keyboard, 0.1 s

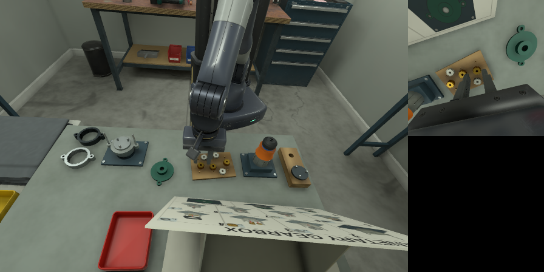R 28 469 318, 0 100 0, -100 0 4, 29. Base. Camera 522, 5 75 66, 100 -7 0

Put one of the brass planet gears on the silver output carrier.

> a1 f6
